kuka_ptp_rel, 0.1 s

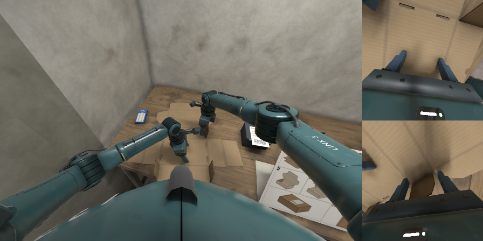R joints 69 6 -99 31 89 -67 -41, 587 -125 38, -1 1 -100, 93 -36 -1, 74. L joints 41 10 -64 72 53 -72 -42, 448 -25 17, -1 -31 -95, -100 3 0, 80. Torso joints 505. Base. Head 0 48. Camera 106 1 631, 67 0 -74, 0 -100 0

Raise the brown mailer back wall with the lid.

R: PTP_REL {A1 1.51, A2 2.07, A3 -2.65, A4 4.92, A5 1.41, A6 0.64, A7 2.84}
L: PTP_REL {A1 0.03, A2 0.03, A3 0.02, A4 0.10, A5 0.02, A6 -0.09, A7 0.05}
L: GRIP(80.0)
